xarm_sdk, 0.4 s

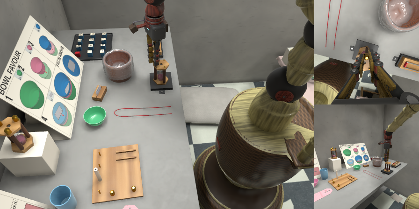R 470 -220 131, 0 1 -100, 32 -95 -1, 12. Camera 520 569 801, -5 -64 -77, -100 8 0
arm.set_servo_cartesian([469.6, -219.7, 131.2, -179.6, -0.2, 18.6])
arm.set_gripper_position(80)

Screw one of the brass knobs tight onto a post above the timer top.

arm.set_servo_cartesian([469.7, -219.9, 130.7, -180.0, -0.1, -12.4])
arm.set_gripper_position(177)
